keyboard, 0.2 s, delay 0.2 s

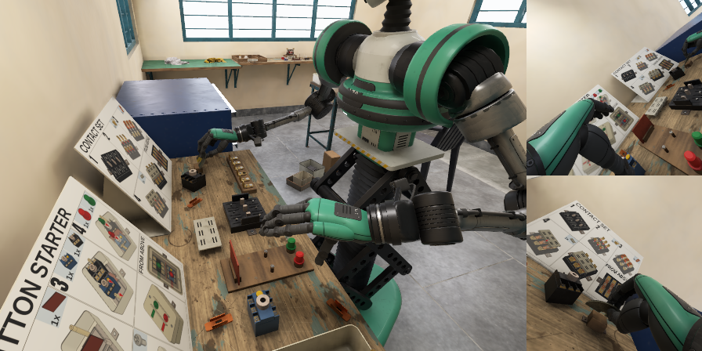R -204 440 897, -64 74 -19, -71 -67 -21, 0, tips 15 41 122, 23 53 125, 6 54 124, -10 42 58, -22 41 53. L 64 347 366, -52 84 14, 81 54 -22, 96, tips 15 12 123, 21 -106 124, 4 -106 125, -13 -107 122, -28 -104 102. Base. Camera 504, 1 50 86, 100 -2 0

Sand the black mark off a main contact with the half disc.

R> d45 r16 s14 i2 e7 l13 thumb 1 3 -2 index -1 -2 0 middle -1 -2 -1
